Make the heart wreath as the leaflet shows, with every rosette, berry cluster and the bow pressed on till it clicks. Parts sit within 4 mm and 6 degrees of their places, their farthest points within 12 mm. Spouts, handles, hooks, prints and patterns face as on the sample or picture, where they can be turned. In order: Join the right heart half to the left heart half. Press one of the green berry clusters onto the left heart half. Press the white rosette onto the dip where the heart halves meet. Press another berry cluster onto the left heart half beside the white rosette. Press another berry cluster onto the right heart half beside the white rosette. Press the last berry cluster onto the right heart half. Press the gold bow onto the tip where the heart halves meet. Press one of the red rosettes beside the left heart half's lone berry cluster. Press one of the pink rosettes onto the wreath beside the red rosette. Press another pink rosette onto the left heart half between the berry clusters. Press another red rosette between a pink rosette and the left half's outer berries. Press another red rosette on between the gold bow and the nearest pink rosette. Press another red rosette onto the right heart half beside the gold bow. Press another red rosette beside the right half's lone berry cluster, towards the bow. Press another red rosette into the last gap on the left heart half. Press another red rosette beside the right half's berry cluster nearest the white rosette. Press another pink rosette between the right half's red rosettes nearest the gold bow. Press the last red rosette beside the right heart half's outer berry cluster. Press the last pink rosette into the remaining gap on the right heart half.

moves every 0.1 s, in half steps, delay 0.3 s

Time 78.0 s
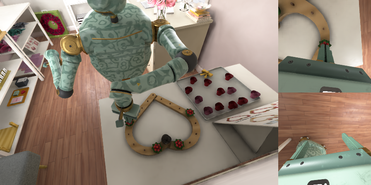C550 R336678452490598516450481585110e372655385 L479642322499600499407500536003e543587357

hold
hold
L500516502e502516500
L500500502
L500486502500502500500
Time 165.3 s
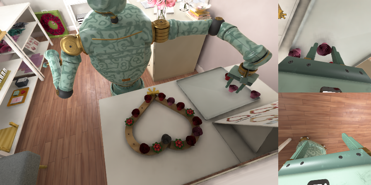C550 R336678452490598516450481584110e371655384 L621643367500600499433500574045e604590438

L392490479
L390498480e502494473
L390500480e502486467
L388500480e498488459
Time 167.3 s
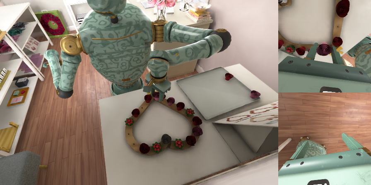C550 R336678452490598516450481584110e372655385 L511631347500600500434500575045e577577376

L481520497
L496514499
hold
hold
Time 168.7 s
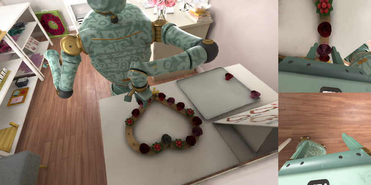C550 R336678452490598516450481584110e372655385 L495641345500600500434500575045e564582366

L500524502
L500516502
L500512502500502500500
L500512502
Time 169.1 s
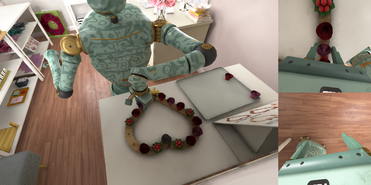C550 R336678452490598516450481585110e372655385 L494647345500600500434500575045e564586365

hold
L500510502500500500514
L500504502
L500496500500500500508
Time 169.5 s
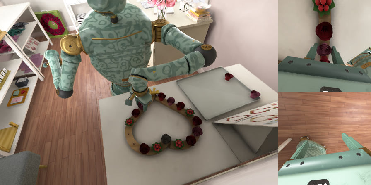C550 R336678452490598516450481584110e372655385 L494648345500600499435500576045e564587366

L500490500500500500500
L500492502
L500486500
L500470502
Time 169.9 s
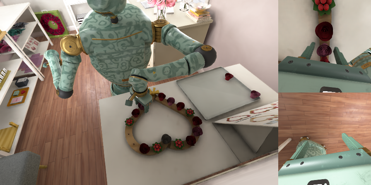C550 R336678452490598516450481584110e371655385 L494648345500600499435500576063e564587365

L507446504
L523432509500498500500
L554448520
L584474533
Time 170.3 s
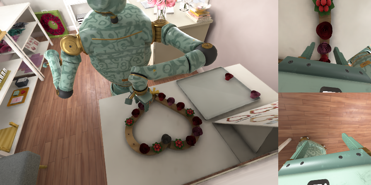C550 R336678452490598516450481584110e371655385 L495644345500600500435500576063e564584366

L600492539502498500500
L603498540502496500500
L602500539e577522586
L602500539502498500500e571524594
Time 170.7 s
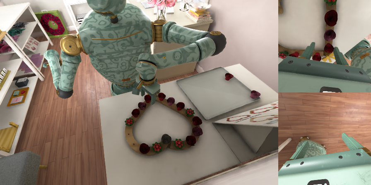C550 R336678452490598516450481584110e372655385 L506634349500600499434500575063e574577374

L603502540502498500500
L603500540500498500500
L603502540
L602502539501498498500
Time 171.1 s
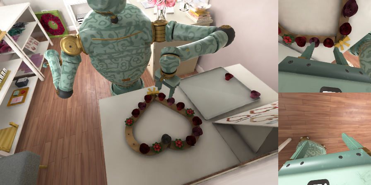C550 R336678452490598516450481585110e371655385 L528634357499600500433500574063e592580393

L602502539501496498500
L603500540
L605500540502498500500
L604500538
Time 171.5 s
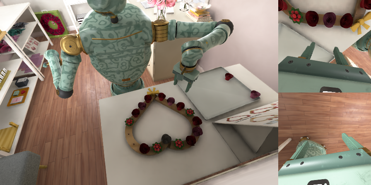C550 R336678452490598516450481585110e372655385 L551634365499600499432500573063e602585417

L604502538500496498500
L603502540
L605500540501498498500
L604500538501498498500e491512548
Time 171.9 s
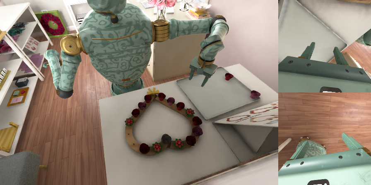C550 R336678452490598516450481585110e372655385 L574634373499600500430499572063e604588439

L604502538e491516539
L605502540500496498500e490514533
L605502540e492508527
L600506539e495506514
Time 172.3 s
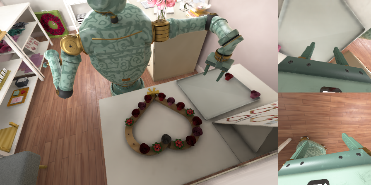C550 R336678452490598516450481584110e371655385 L596634381499600500429500570063e601590453

L589518534502498500500
L573526527
L548524519
L528518512
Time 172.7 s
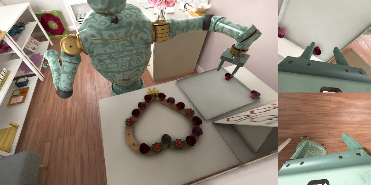C550 R336678452490598516450481585110e371655384 L618634390499600499428500569063e600593459

L514508507
L505502503500498498500
hold
L500500500
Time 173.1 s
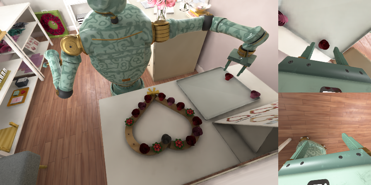C550 R336678452490598516450481585110e371655384 L630639394499600500427499569063e599593459

hold
hold
hold
L499520502
L499540504
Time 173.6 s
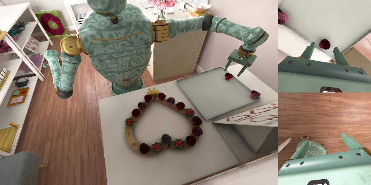C550 R336678452490598516450481585110e371655384 L630640394500600500427500568063e599593459

L501542504
L500536502
L500526500e502508501
L500514500500500500471e500508500
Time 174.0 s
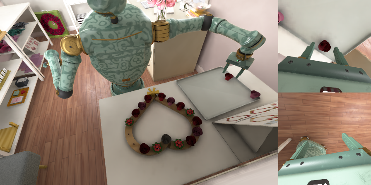C550 R336678452490598516450481584110e371655384 L630645394500600500427500568063e599594460

hold
hold
hold
hold
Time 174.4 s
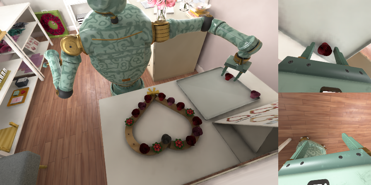C550 R336678452490598516450481584110e371655384 L630650394500600500427500568063e599595460

hold
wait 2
L500486500
L500470500
L498444500
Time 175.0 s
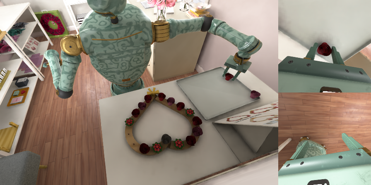C550 R336678452490598516450481585110e371655384 L630650394500600500427500568045e599595460

L491424496
L466428480
L437444464502500500500
L418468452
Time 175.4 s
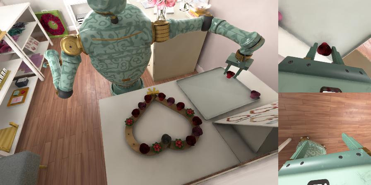C550 R336678452490598516450481585110e371655384 L630643394500600500426500568045e599594460

L409490448
L405500447
L402500446
L402500446500498502500
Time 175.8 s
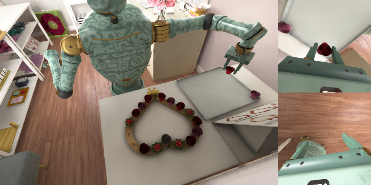C550 R336678452490598516450481585110e371655384 L618631387501600500426500568045e600591456

L404500445
L404500445
L404500445498500500500e506488424
L404500445e500484418
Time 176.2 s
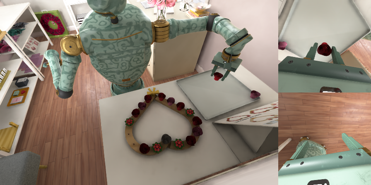C550 R336678452490598516450481584110e371655384 L597631376500600501426500567045e603589447

L406498447498498500500e495482415
L406500447e487482406
L404500445
L405498447
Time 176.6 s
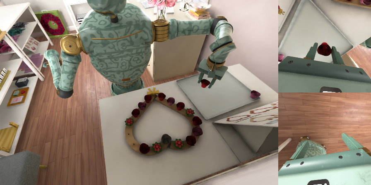C550 R336678452490598516450481585110e372654385 L576631364501600500426500567045e604587430

L406500447
L406500445
L406500445500498500500
L406500445
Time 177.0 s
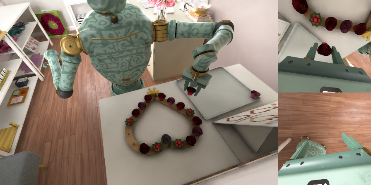C550 R336678452490598516450481584110e372655385 L555631352500600500425500566045e599583409

L406498445
L406498445
L406500445
L406500445498498500500
